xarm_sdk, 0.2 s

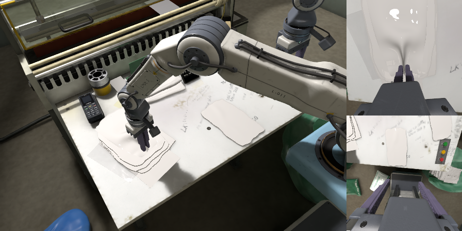R 554 67 264, 0 0 -100, 0 -100 0, 80. L 736 456 36, 1 0 -100, 24 -97 0, 6. Camera 193 632 798, 59 -32 -74, -54 -84 -6
right.set_servo_cartesian([554.3, 66.6, 264.4, 180.0, 0.0, 0.0])
right.set_gripper_position(850)
left.set_servo_cartesian([735.6, 455.5, 35.8, 179.9, -0.4, 14.0])
left.set_gripper_position(65)

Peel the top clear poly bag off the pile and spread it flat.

right.set_servo_cartesian([554.2, 66.5, 264.5, 180.0, 0.0, 0.0])
left.set_servo_cartesian([735.6, 455.5, 35.5, 179.9, -0.3, 13.9])
